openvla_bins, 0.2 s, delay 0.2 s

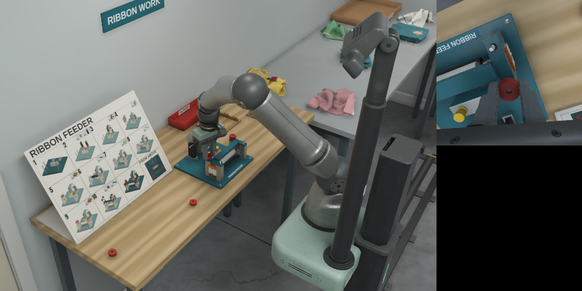R -35 33 1788, -1 82 58, -78 35 -51, 23. Base. Camera 1174, 1 -81 -58

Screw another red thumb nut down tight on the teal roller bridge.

128 128 128 127 128 128 89 128 128 128
